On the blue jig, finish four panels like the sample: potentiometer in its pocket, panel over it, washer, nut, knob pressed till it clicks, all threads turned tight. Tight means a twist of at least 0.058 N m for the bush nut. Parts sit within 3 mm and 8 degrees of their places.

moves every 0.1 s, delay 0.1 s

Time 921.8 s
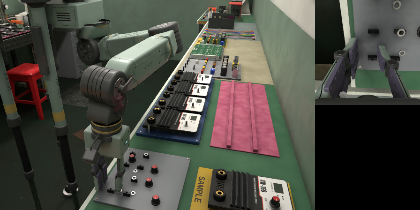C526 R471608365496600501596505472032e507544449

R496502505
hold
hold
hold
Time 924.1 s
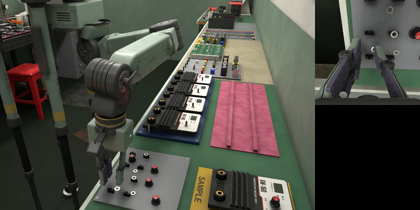C526 R474606366495600502596505472022e508543450

R500507500
R499506500
R495504501
R489503503
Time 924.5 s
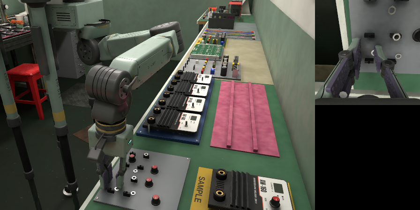C526 R474608366495600501596505472022e508544450

R484503504
R483503505
R484503505
R486503504
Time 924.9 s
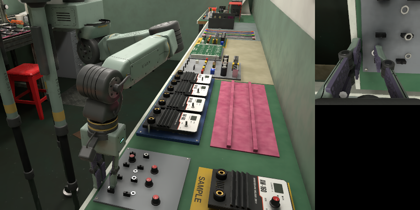C526 R467608368495600501596505472022e507543449

R489503503
R492503502
hold
R498503501
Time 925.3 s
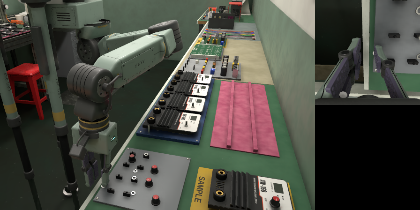C526 R464608368496600501596505472022e507543449

hold
hold
hold
R500502500
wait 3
R500501500
R501498500500501499500
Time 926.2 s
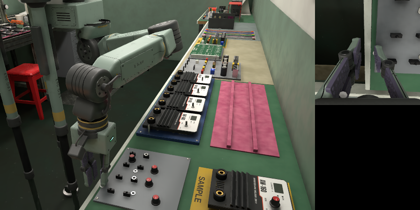C526 R464608369495600501596505472022e507543449

R502495499499501497491
R506494498497500490500
R508497497495499483500
R507499498495500484500
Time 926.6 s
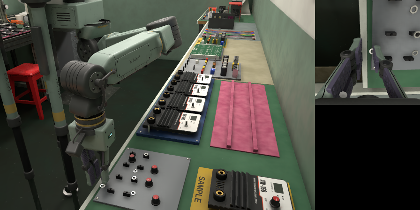C526 R466607368509600497596491472013e504538448

R505500498497500488500e494495496
R504500499498500494500e498502497
hold
hold
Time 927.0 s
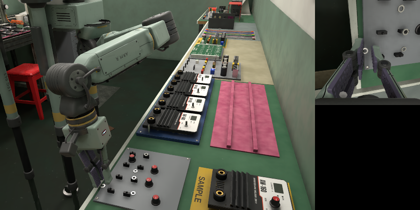C526 R468607367520598494594479472013e503537447

hold
R500502500
R500504501
R500506501
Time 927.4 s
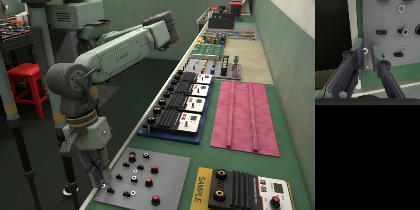C526 R467607368519598494594480472013e503537447

R500506500
R500505500
R500503500
R501501500
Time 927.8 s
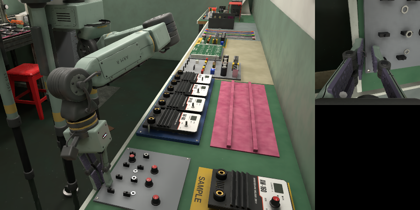C526 R467609368519598494594480472013e504538447

R502501499
R503501499
R503501499
hold
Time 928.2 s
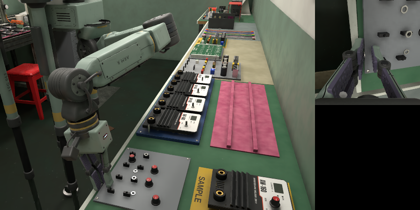C526 R468609367519598494594480472013e504538447

hold
R501500500500500499487
R500500500
R498500501
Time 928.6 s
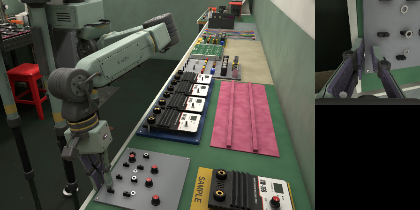C526 R467609368520598494594480472011e503538447

R498501501
R498501500
R499501500
R499501500
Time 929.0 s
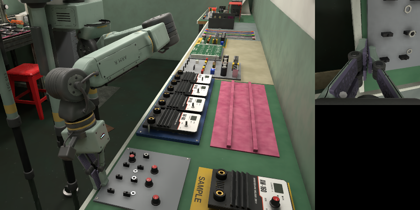C526 R466609368520598494594479472000e503538447

hold
hold
R499499501
R499498501
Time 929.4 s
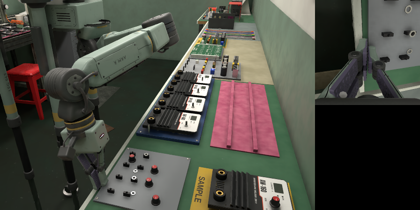C526 R466609368520598494594479472000e503538447

R498495500
R499492500
R500488501501500502500
R503486502501500504500
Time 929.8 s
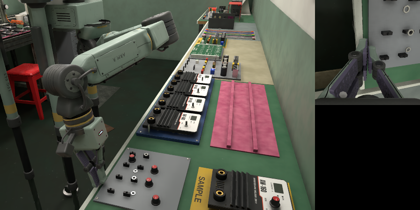C526 R466606368519598494594480472000e503537447

R507488503503500509500
R511494505504500514500
R513498506505500518500
R514500507505500518500
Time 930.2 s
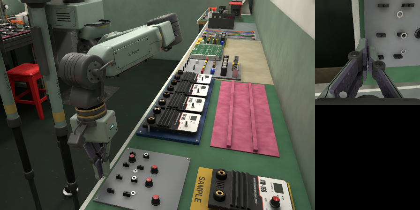C526 R469603370501600499596499471000e508540452

R514501507506500518500
R514501507506500518500
R512501506505500516500
R510501505504499513500
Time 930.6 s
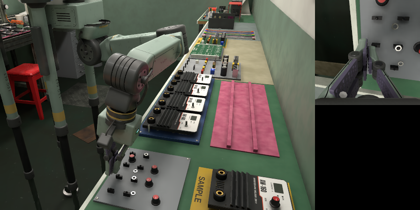C526 R476603373474596508592527473000e513549456

R506504503502500508500
R503506501501500504500
hold
hold
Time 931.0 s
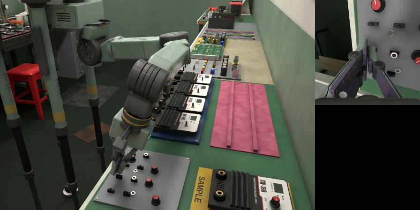C526 R477605374468594509591533473000e515552456

hold
R500501500
hold
R501502501
R501504501
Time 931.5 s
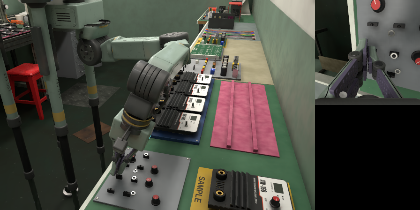C526 R477605374468594509591533473000e515553457

R500505500
R500505500
R500500500
hold
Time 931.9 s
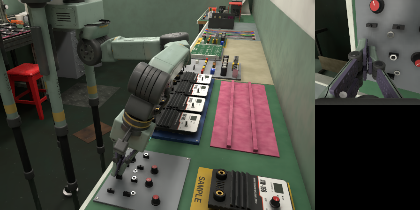C526 R477606374468594509591533473000e515553457

hold
hold
hold
hold
R500500500500500499518
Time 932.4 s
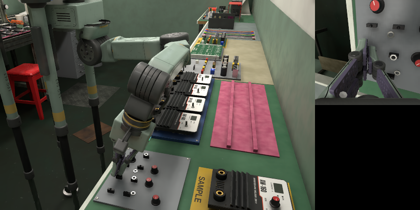C526 R477606374468594509591533473000e515553457

hold
hold
hold
hold
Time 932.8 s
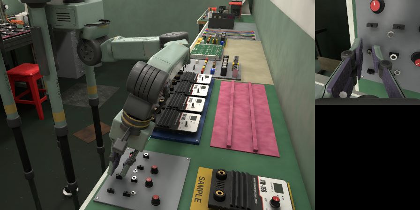C526 R477605374469595509591532473024e515552457

hold
R500496500500501500500
R500485499500503500500
R500474499499509498495
